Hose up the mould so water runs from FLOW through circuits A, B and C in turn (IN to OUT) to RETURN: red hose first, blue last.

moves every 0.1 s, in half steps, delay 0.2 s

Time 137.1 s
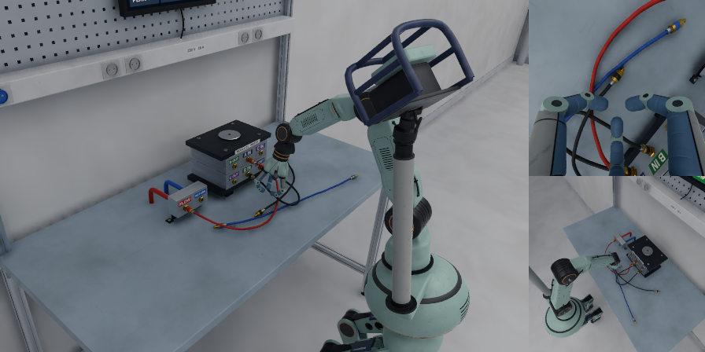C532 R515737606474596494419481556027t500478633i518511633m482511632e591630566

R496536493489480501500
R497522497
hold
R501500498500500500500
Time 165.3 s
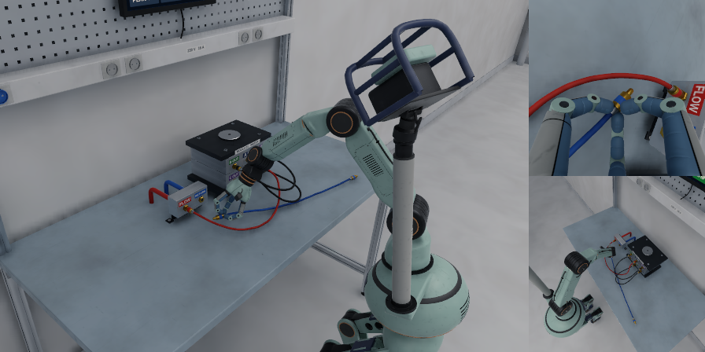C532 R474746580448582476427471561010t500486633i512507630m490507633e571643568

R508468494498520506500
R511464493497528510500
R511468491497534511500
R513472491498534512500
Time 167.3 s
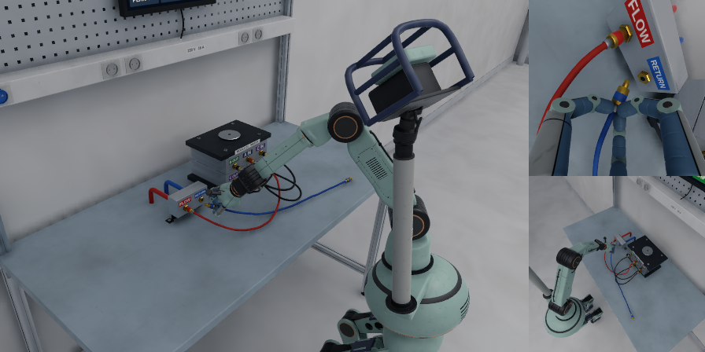C532 R467742588449575541525467591006t500487632i508504628m493509633e568641556

hold
hold
hold
R511494493503488503500
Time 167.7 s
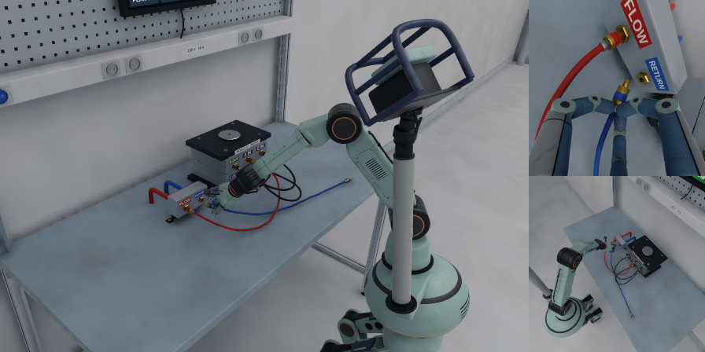C532 R467742588449575542526467591005t500488633i507504628m494509633e567642555

R520492483507474506500
R523500478505468506500
R520514481499466502500
R514528488497466497500
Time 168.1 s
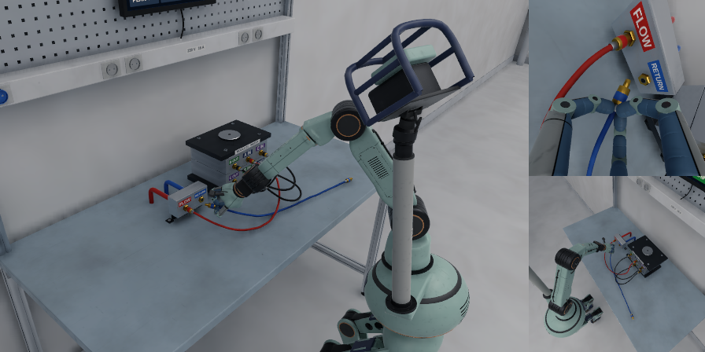C532 R469741586442573537516465592005t500488633i507504628m494509633e570640556

R510536495498468493500t500506497m505492495
R507538498497470489500i501501501m504492495
R504534499497472489500t500505497
R502528501497476489500t500506497i500501501
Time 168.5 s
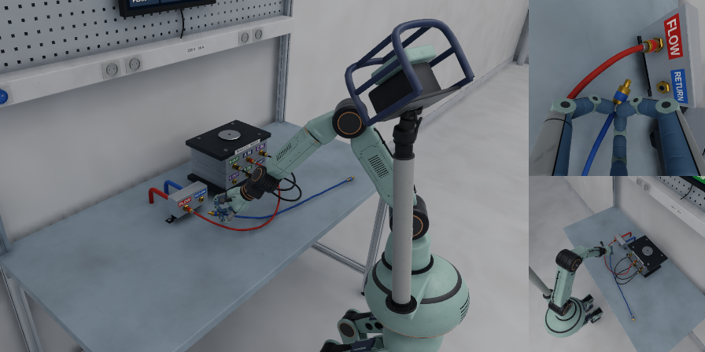C532 R472747583437575521492466594005t500488633i507504628m494509633e572639558

R501526502498478491500
R499528502498474491500
R499530502497474491500t500505497m505494496
R499518502497482495500t500502498i503502502m501496497
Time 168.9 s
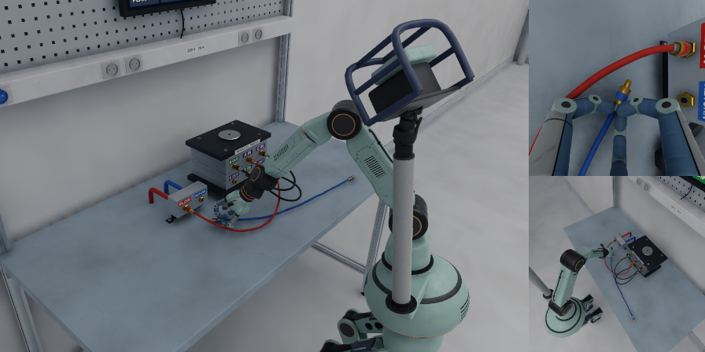C532 R472754583440580509472469591005t500488633i508504629m494509633e569642562

R500506500t500496499i507504503m494500499
Rt500491500i510506503m490503499
Rt500491500i510505503m489503500
Rt500492500i508504502m491501500
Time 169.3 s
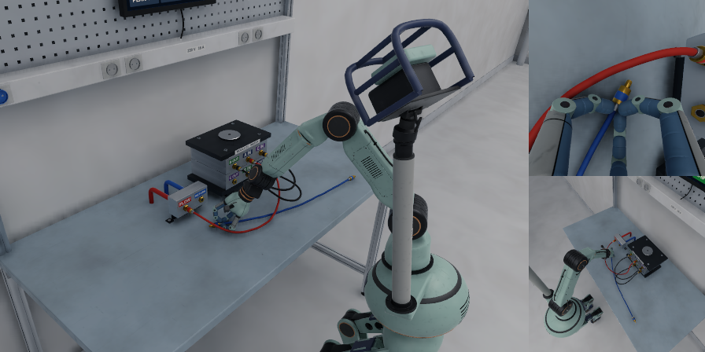C532 R472757583442582501461471588010t500486632i511506630m491509632e567644564

Ri504502501m496499500
Rt500497500i500501500
Ri499500500
hold
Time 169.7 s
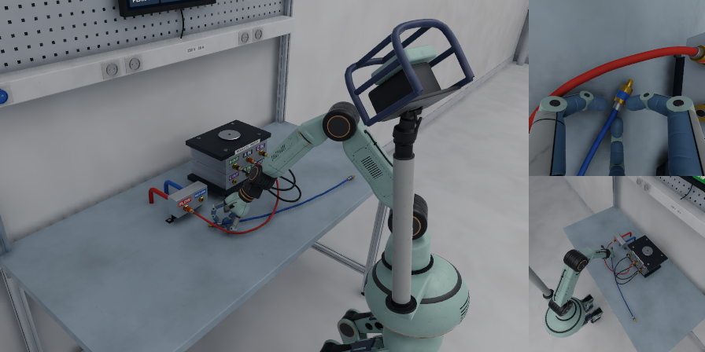C532 R472757583442582501462471588028t500477632i519511633m482511632e567644564

Rt500501500
Rt500501500
R500498500
R506490500t500501500
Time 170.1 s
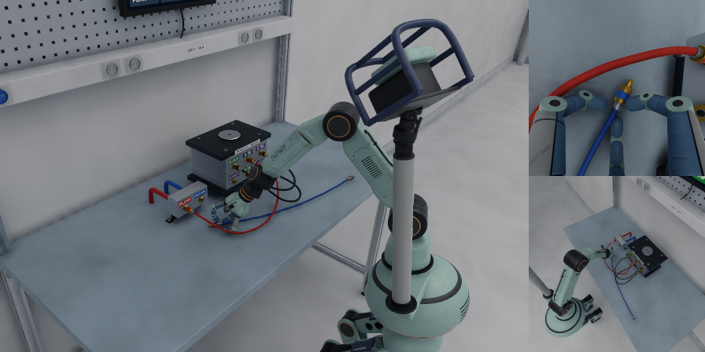C532 R472757583442582501462471588027t500477632i518511633m482510632e567644564

R515480500
R521470498
R525464499
R525464499
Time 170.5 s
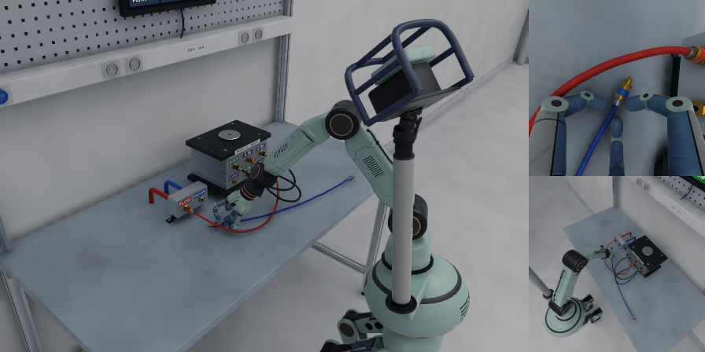C532 R474754583442582502462471588027t500478632i518511633m482510632e569643564

R523470499
R513482500
hold
hold
